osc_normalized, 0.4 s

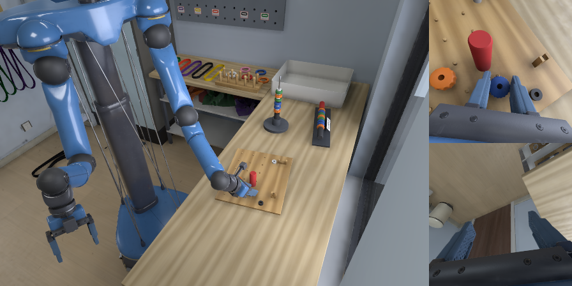R 548 -417 241, 35 -15 -93, 3 99 -15, 94. L 611 260 34, 7 70 -71, 99 -11 0, 35. Base. Camera 1205 -366 1003, -62 47 -63, 64 77 -6

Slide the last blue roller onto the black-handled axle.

[0.000, 0.000, 0.000, 0.000, 0.000, 0.000, -1.00, -0.004, 0.013, 0.440, 0.000, 0.000, 0.000, 0.97, 0.000, 0.000, 0.000]
